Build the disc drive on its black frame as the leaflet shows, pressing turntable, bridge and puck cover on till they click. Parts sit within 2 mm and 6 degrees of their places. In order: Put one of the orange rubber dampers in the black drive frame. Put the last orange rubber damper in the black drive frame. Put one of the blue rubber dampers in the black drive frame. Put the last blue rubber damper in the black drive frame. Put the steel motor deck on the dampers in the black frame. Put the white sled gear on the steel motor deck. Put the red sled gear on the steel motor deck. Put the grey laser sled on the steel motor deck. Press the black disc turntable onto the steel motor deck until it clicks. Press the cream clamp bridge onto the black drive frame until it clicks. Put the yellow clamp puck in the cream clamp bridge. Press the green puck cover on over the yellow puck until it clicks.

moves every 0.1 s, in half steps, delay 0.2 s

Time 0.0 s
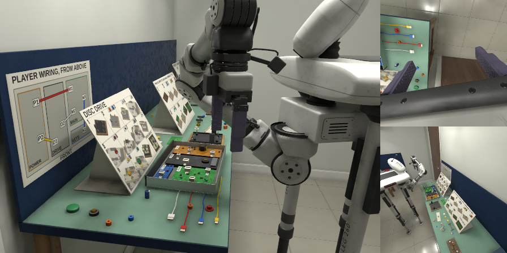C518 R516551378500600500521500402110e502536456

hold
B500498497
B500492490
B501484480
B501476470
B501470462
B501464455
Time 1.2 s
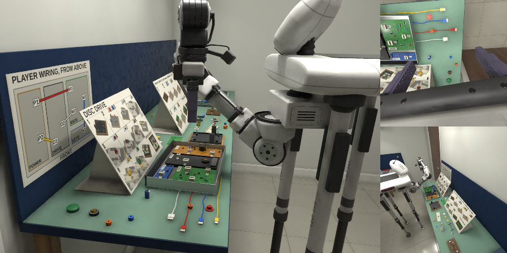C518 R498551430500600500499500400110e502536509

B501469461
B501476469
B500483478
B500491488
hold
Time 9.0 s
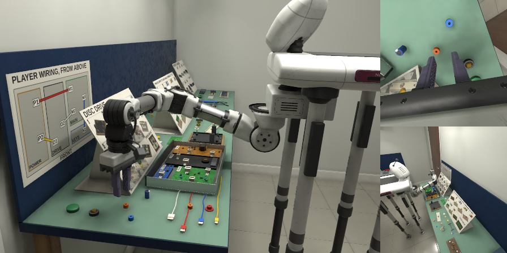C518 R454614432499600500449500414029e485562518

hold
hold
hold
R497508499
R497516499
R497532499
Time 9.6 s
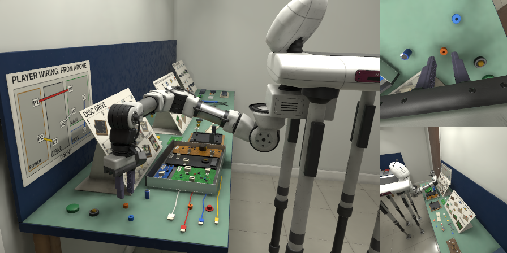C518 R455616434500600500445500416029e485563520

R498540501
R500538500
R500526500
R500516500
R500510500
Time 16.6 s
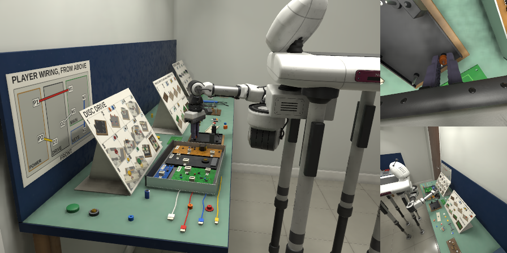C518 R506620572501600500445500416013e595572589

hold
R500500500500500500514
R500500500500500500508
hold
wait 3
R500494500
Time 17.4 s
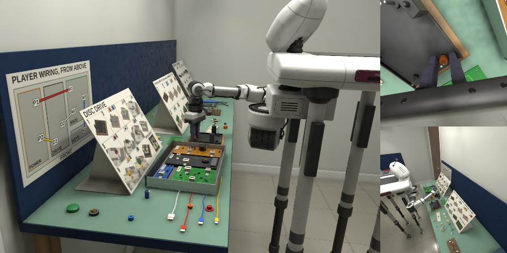C518 R506620572500600499445500416021e595572589

R500482500
R500462500
R499440498
R499432491500502500500
R499438475500506500500e494458490
R498454450500512500507e489458490
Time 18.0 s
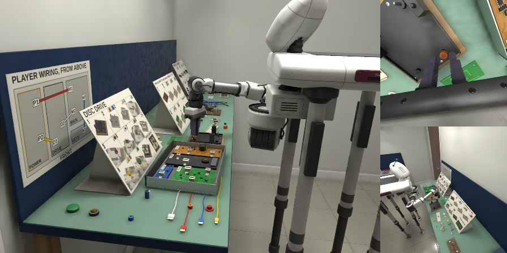C518 R506611572500600500445500416021e594567588

R496468420500516500500e482454490
R495482398500518500500e473454490
R495490388500518500500e465452488
R496496385500520500500e450472498
R496500385500520500500e432490508
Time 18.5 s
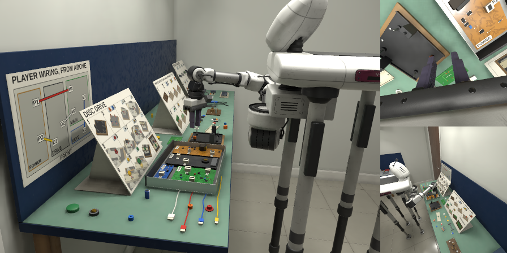C518 R505602554500600500435500424028e588555585

R493502385497520499500e414502512
R493500385497520499500e402502508
R493500385498520501500e394496499
R495502384500518500500e382498494
R495500384498518501500e365508486
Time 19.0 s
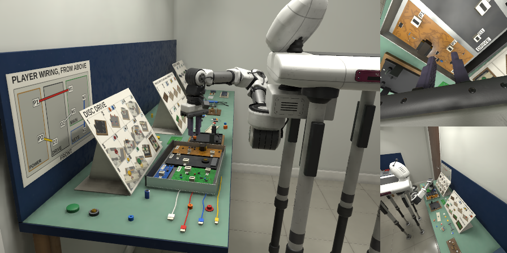C518 R504601525500600500423501436028e567553586

R495500384498520501500e358512474
R493500385498520501500e362502457
R493502385499520498500e360504442
R494500386499520498500e366500429
R496500385498520501500e370508417
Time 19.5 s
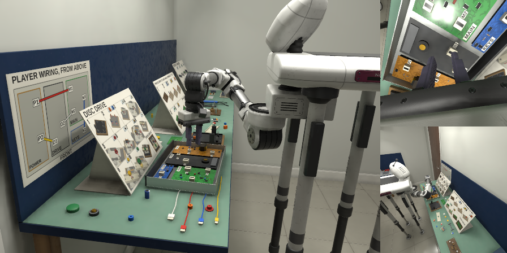C518 R503601495500600501413500450028e532553577

R496500385498520501500e379510405
R495500384498520501500e397500399
R493500385498520501500e409500392
R494502386498518501500e416512387
R493512388498518501500e426518386
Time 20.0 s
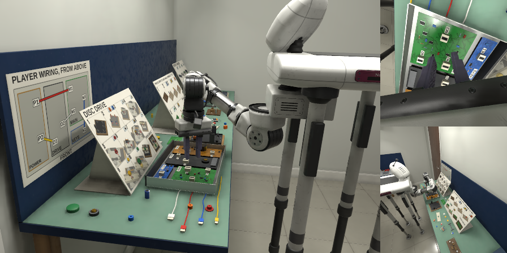C518 R502602469500600501406501465028e507554558

R494524389500520500500e445504390
R495540403500520500500e455514403
R495554426498518501500e460538426
R495558454498514501500e470542455
R496548479498508501500e484528482
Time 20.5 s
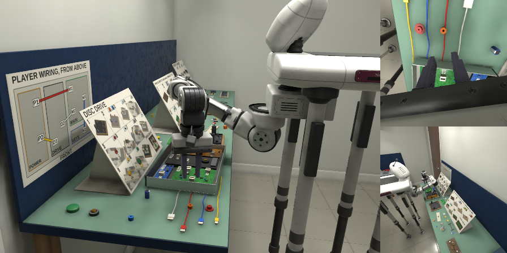C518 R502606441500600501402501481028e490556530

R498528492498504501500
R499512498
hold
hold
hold
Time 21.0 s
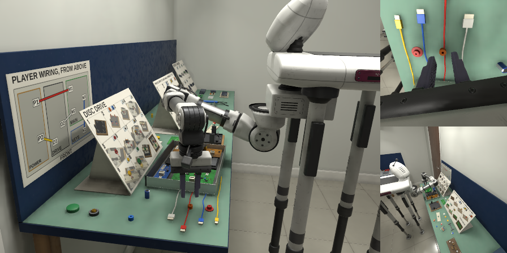C518 R501616434500600500401500488028e486562523

R500506504
R503516505
R502532503
R500542500
R500538500
R500526500
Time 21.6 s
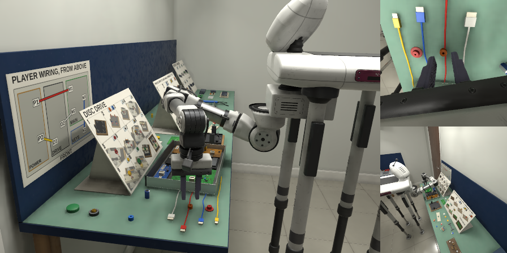C518 R501620435500600500401500488028e485564524

R500516500
R500510500
hold
hold
R500500500500502500472
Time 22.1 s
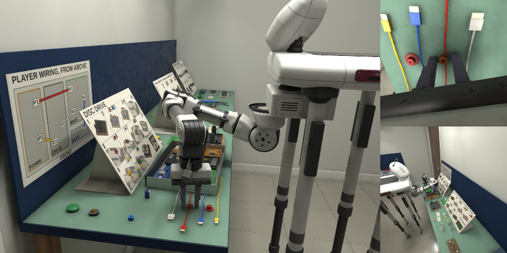C518 R502626435500600500401500488028e485566524

hold
R500500500500500500500
hold
hold
hold
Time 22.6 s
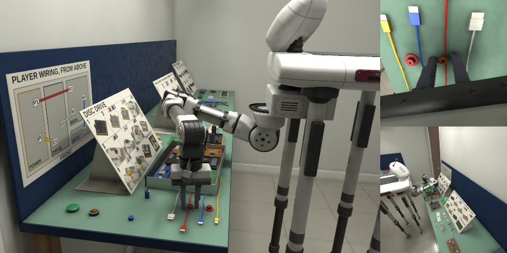C518 R502626435500600500401500488024e485566524

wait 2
R500486500
R500468500
R500440504
R503420512
R503412536
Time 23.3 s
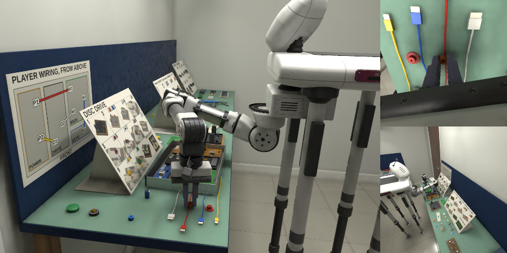C518 R502622435500600500401500488013e485563525

R505420562
R505440590
R506462606
R505482616
R507494620
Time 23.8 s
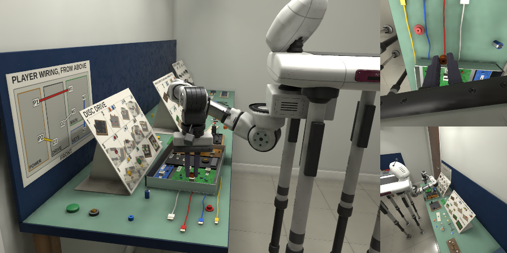C518 R502602449500600499401500489013e493558542

R508500621e579516616
R508502621e594512614
R506500622e613504609
R505502621e626502599
R508502621e637502588
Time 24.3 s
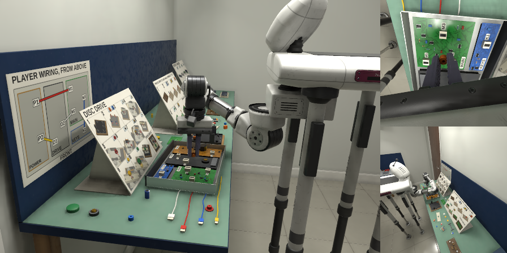C518 R503601477500600499401500489013e509562565

R507502620e643504575
R507500620e646504559
R507500620e653492541
R507500620e648496528
R505500621e638494512
